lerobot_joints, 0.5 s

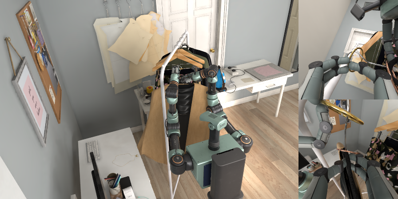R joints 104 -9 77 -138 113 -88, 535 -6 708, 58 70 -41, 77 -64 1, 0, tips 0 -7 143, 12 8 147, -12 3 144. L joints 94 -16 99 15 -86 12, 532 34 814, 82 -51 28, 16 -26 -95, 0, tips 0 9 129, 12 -5 131, -12 -5 131. Torso joints 597. Camera -905 595 1545, 83 -19 -53, -28 -95 -10
{"right_j1.pos": 103.8, "right_j2.pos": -9.3, "right_j3.pos": 77.4, "right_j4.pos": -137.8, "right_j5.pos": 113.4, "right_j6.pos": -88.0, "right_grip.pos": 0, "right_thumb_x.pos": 0.0, "right_thumb_y.pos": -7.3, "right_thumb_z.pos": 143.4, "right_index_x.pos": 11.5, "right_index_y.pos": 8.1, "right_index_z.pos": 147.0, "right_middle_x.pos": -11.5, "right_middle_y.pos": 3.3, "right_middle_z.pos": 144.1, "left_j1.pos": 93.9, "left_j2.pos": -16.4, "left_j3.pos": 99.0, "left_j4.pos": 14.6, "left_j5.pos": -85.8, "left_j6.pos": 12.3, "left_grip.pos": 0, "left_thumb_x.pos": 0.0, "left_thumb_y.pos": 9.2, "left_thumb_z.pos": 129.3, "left_index_x.pos": 11.5, "left_index_y.pos": -5.0, "left_index_z.pos": 130.9, "left_middle_x.pos": -11.5, "left_middle_y.pos": -5.5, "left_middle_z.pos": 130.5, "t1.pos": 597.0}

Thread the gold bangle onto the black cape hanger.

{"right_j1.pos": 104.1, "right_j2.pos": -9.2, "right_j3.pos": 77.2, "right_j4.pos": -137.6, "right_j5.pos": 113.5, "right_j6.pos": -87.7, "right_grip.pos": 0, "right_thumb_x.pos": 0.0, "right_thumb_y.pos": 12.5, "right_thumb_z.pos": 131.6, "right_index_x.pos": 11.5, "right_index_y.pos": -7.9, "right_index_z.pos": 140.1, "right_middle_x.pos": -11.5, "right_middle_y.pos": -12.7, "right_middle_z.pos": 135.0, "left_j1.pos": 86.8, "left_j2.pos": -19.6, "left_j3.pos": 106.7, "left_j4.pos": 12.2, "left_j5.pos": -87.5, "left_j6.pos": 9.8, "left_grip.pos": 0, "left_thumb_x.pos": 0.0, "left_thumb_y.pos": 4.2, "left_thumb_z.pos": 127.2, "left_index_x.pos": 11.5, "left_index_y.pos": 0.9, "left_index_z.pos": 126.9, "left_middle_x.pos": -11.5, "left_middle_y.pos": 1.6, "left_middle_z.pos": 125.0, "t1.pos": 597.3}
